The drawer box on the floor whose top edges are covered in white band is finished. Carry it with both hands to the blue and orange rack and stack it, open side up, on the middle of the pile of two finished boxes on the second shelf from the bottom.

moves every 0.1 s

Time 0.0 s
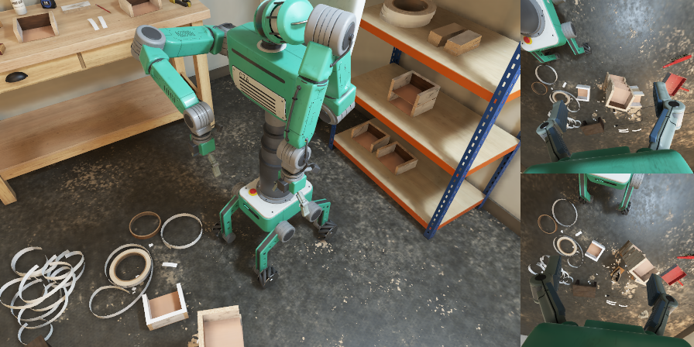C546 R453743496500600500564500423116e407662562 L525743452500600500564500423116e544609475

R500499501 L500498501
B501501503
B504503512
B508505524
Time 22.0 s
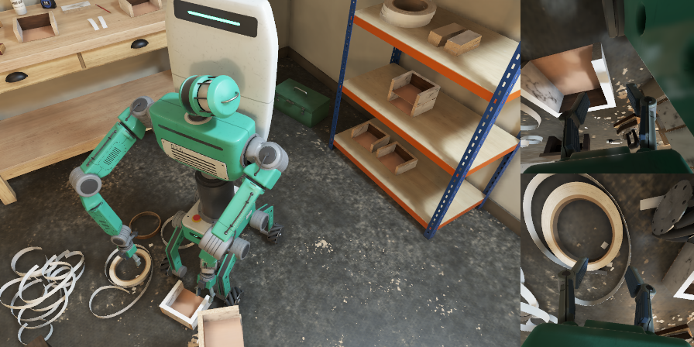C546 R341920509500600500587501451060e327783516 L433928464483593468587500451059e460799453

hold
hold
L500498500
hold
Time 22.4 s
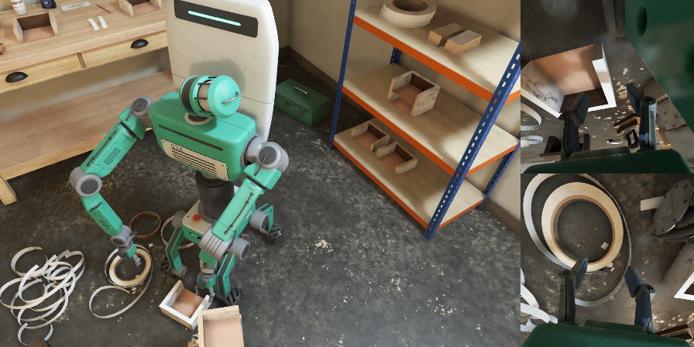C546 R341921510500600500587500451060e327783517 L433928464483593468587499451059e460799454

hold
hold
R501499488498500501500
R502501474497500502500 L500498500
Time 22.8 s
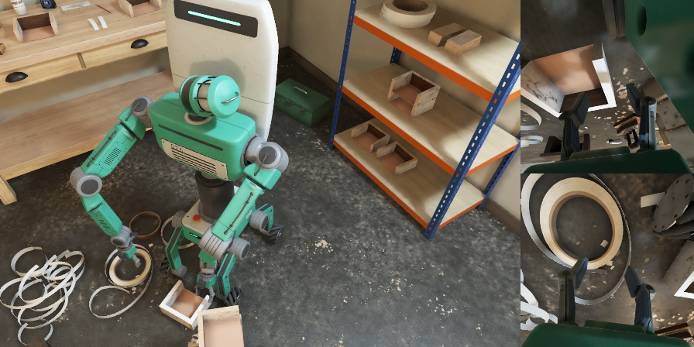C546 R341921506499600499587500451060e328783516 L433928464483593468587499451059e460799454

R510502460495500503500
R519503454493500504500 L499498501
R531504454492500504500
R540504458492499504500 L499497501
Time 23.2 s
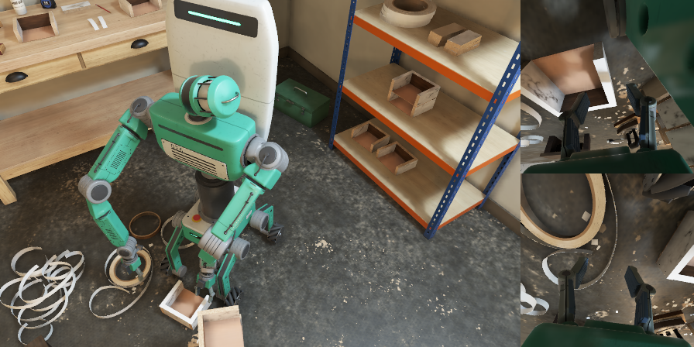C546 R350923488494599490587500451060e337786510 L433928464483593468587499451059e460799454

R550503466492499504500
R555503474492500505500 L500497500500499500500
R558503485492500505500e527521500 L500498501
R559503494492500504500e527522503
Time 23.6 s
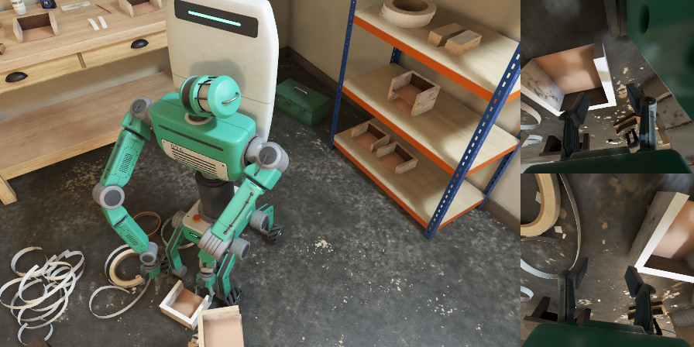C546 R372925478488597479587501451060e349793507 L432927465483593468587499451059e459799453

R556503505492500504500e526522506
R552504512493500504497 L499500500500500501497
R540511514494500503500 L498508497
R527519510495500502495 L497516494501500500495
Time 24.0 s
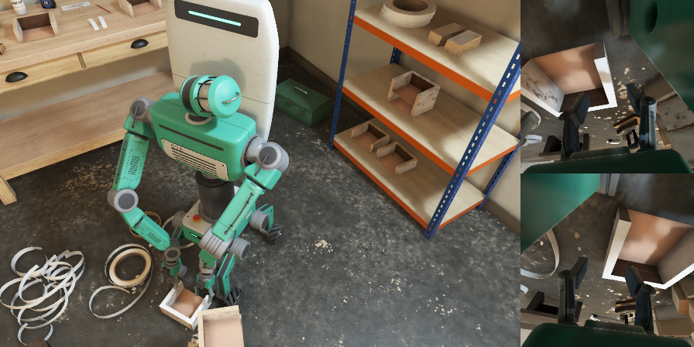C546 R392929482483594471587500451060e360802510 L432929464483593468587500451056e460800454

R512526502 L495525491
R501530495 L494530490500500500500
R495530491 L495530490
R495526492 L495526491e517529532
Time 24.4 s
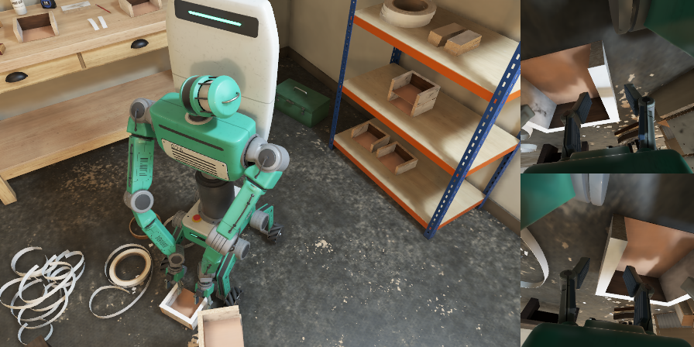C546 R392942480483594469587500451055e373813517 L429942460483593469587500451054e464810465

R497515494499499500500 L497515494e517521520
Le515511506
R500498499500500500497 Le512505498
Le512505498
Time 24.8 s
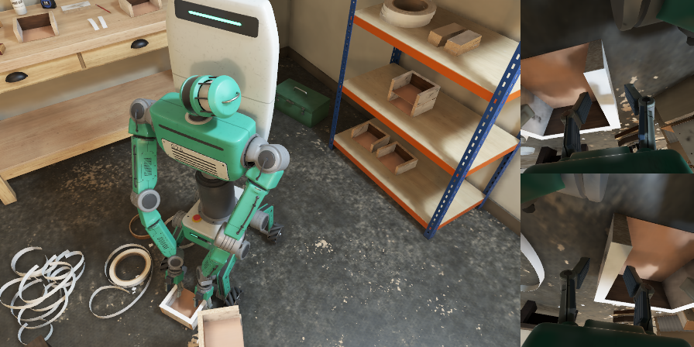C546 R392944479483594469588500452055e378816521 L429945459483593469587500451054e470816469

Le512506498
Le512506499
R499501500 L499501500500500501497
R498507498 L498507498
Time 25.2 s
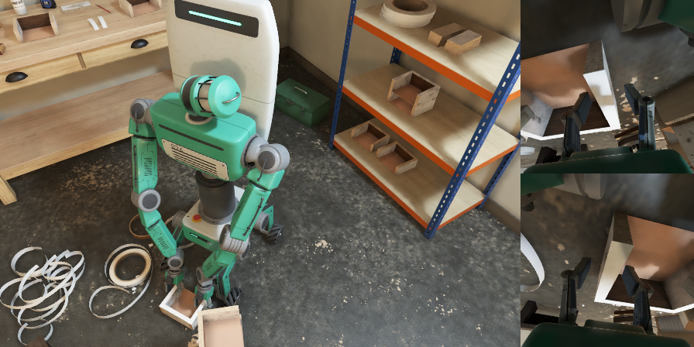C546 R392945479483594469587500451052e378816521 L429945459482593469587500452054e474818469

R499509497 L498509496
R499505498 L499505498
hold
hold
hold
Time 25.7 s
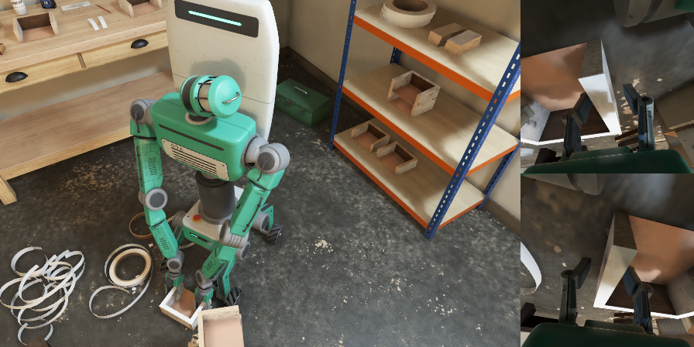C546 R391947478483594469587500452052e385819526 L428948458482593469587500452051e474820477

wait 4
R500499501 L499498501
hold
hold
hold
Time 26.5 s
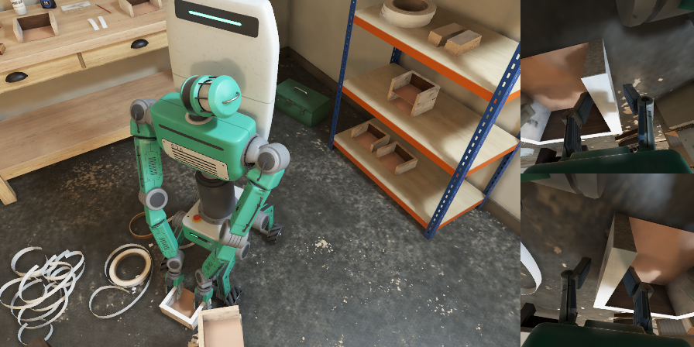C546 R391948478483594469587500452052e385820526 L428948458482593469587500452051e474820477

R499499500499500500460 L500498500500500500460
R500499500499500500460 L500498500500500500460
R500499500500500500460 L501498500500500500460
R500498500
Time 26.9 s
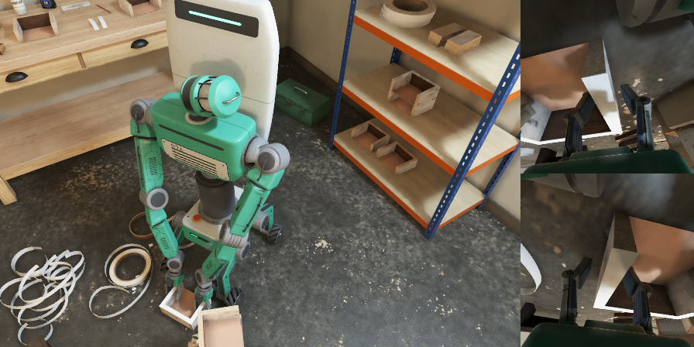C546 R391948478483593469587500452041e385820526 L428947458482593469587501452034e474820477

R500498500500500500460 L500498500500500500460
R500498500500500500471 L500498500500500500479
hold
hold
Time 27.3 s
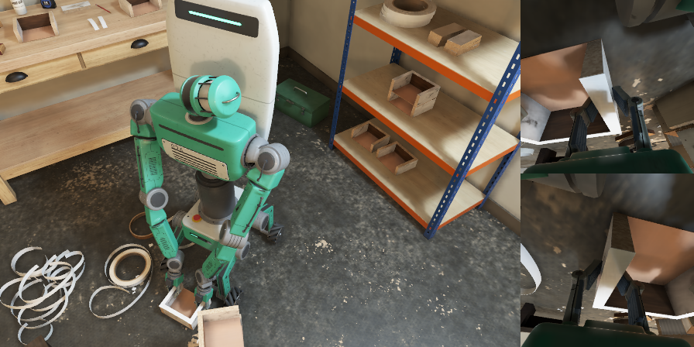C546 R391948478483593469588500452019e385820526 L428947458482593469587501452019e474820476

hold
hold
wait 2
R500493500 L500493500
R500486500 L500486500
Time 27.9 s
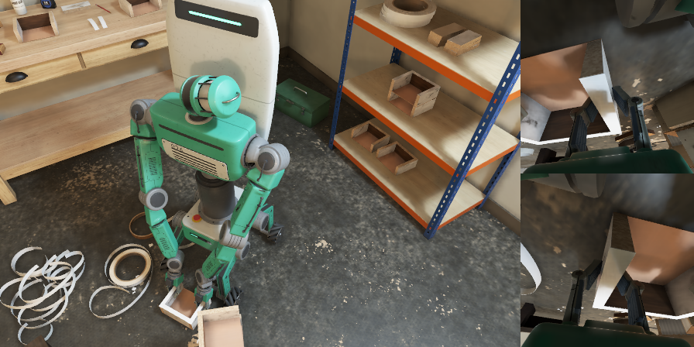C546 R391947478483594469588500452019e384819525 L428947458482593469588500452019e474820475

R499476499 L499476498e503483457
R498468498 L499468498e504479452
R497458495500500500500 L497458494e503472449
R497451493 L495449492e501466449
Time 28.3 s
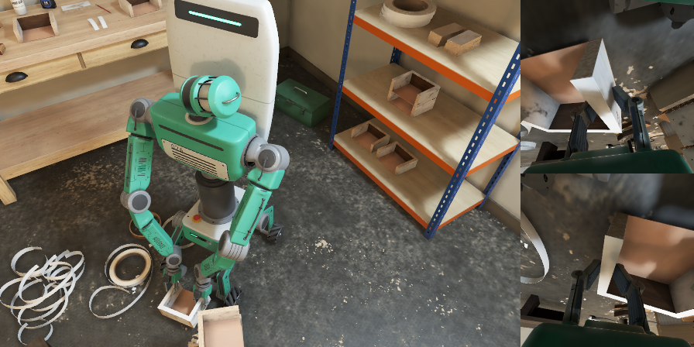C546 R390935477483593469587500452021e369808513 L428935457483594469587500452019e475811456

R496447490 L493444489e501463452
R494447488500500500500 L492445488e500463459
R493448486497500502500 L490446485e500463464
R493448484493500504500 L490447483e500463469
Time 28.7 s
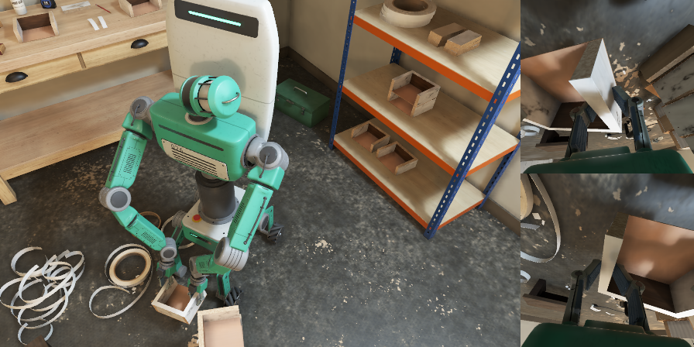C546 R388914472481593467587500452021e356791502 L425914452483594469587499451019e474795438

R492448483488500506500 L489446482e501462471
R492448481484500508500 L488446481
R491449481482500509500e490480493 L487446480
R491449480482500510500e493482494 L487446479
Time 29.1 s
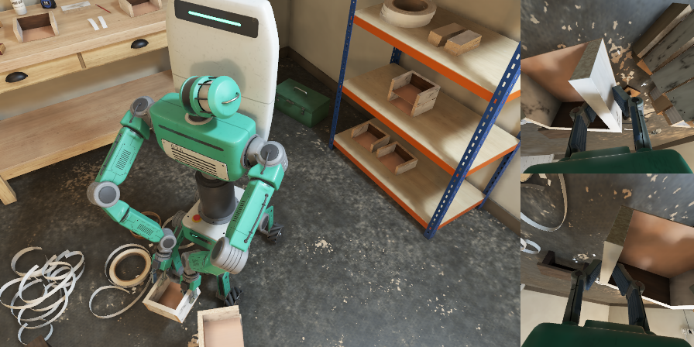C546 R384893465472582450587500451020e350780498 L421892444483594469587499451019e474778427

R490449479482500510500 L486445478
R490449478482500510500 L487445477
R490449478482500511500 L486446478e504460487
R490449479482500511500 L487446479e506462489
